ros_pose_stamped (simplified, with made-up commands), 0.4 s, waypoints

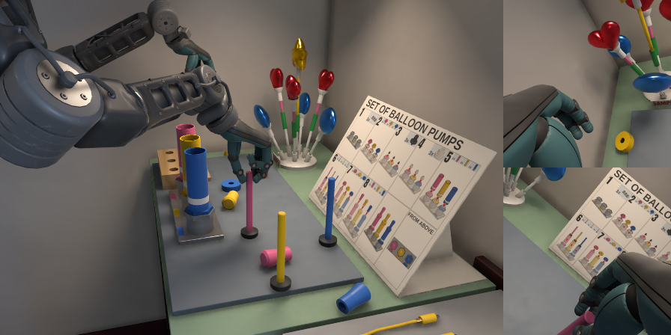R 499 -100 915, 0 1 -100, 99 15 0, 11, tips 15 33 124, 24 58 126, 6 59 125, -10 40 66. L 477 351 1014, 0 -1 -100, -81 -58 1, 56, tips 15 -11 125, 23 -82 126, 6 -83 125, -10 -40 66. Base. Camera 280 -912 1285, 25 89 -38, 96 -27 -1
right_pose: {position: {x: 0.4993, y: -0.1001, z: 0.9150}, orientation: {x: -0.651, y: -0.759, z: -0.003, w: 0.002}}
right_gripper: {position: 0.0107}
right_thumb: {thumb_x: 0.0154, thumb_y: 0.0330, thumb_z: 0.1242}
right_index: {index_x: 0.0240, index_y: 0.0582, index_z: 0.1257}
right_middle: {middle_x: 0.0063, middle_y: 0.0592, middle_z: 0.1254}
right_ring: {ring_x: -0.0099, ring_y: 0.0404, ring_z: 0.0658}
left_pose: {position: {x: 0.4771, y: 0.3506, z: 1.0145}, orientation: {x: 0.889, y: -0.458, z: 0.001, w: 0.003}}
left_gripper: {position: 0.0563}
left_thumb: {thumb_x: 0.0150, thumb_y: -0.0110, thumb_z: 0.1248}
left_index: {index_x: 0.0235, index_y: -0.0821, index_z: 0.1255}
left_middle: {middle_x: 0.0058, middle_y: -0.0825, middle_z: 0.1249}
left_ring: {ring_x: -0.0099, ring_y: -0.0401, ring_z: 0.0659}
base: {forward: 0.0000, left: 0.0000, turn_left: 0.000}

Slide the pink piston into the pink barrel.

right_gripper: {position: 0.0000}
right_thumb: {thumb_x: 0.0154, thumb_y: 0.0365, thumb_z: 0.1235}
right_index: {index_x: 0.0233, index_y: 0.0525, index_z: 0.1252}
right_middle: {middle_x: 0.0064, middle_y: 0.0559, middle_z: 0.1247}
right_ring: {ring_x: -0.0099, ring_y: 0.0404, ring_z: 0.0659}
left_gripper: {position: 0.0568}
left_thumb: {thumb_x: 0.0149, thumb_y: -0.0111, thumb_z: 0.1248}
left_index: {index_x: 0.0235, index_y: -0.0820, index_z: 0.1255}
left_middle: {middle_x: 0.0058, middle_y: -0.0830, middle_z: 0.1248}
left_ring: {ring_x: -0.0099, ring_y: -0.0401, ring_z: 0.0654}
base: {forward: 0.0001, left: 0.0000, turn_left: 0.000}
